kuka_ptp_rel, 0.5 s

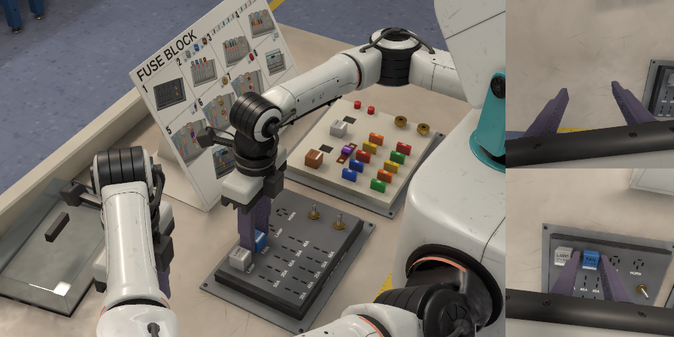R joints 85 5 -86 86 -95 93 74, 429 47 37, 0 1 -100, 12 -99 -1, 36. L joints 137 67 -126 113 -71 91 60, 391 334 146, 0 -1 -100, 32 -95 0, 80. Torso joints 300. Base. Camera -100 726 953, 46 -59 -66, -79 -62 0

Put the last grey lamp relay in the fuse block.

R: PTP_REL {A1 2.38, A2 0.10, A3 1.88, A4 0.05, A5 2.19, A6 2.26, A7 0.00}
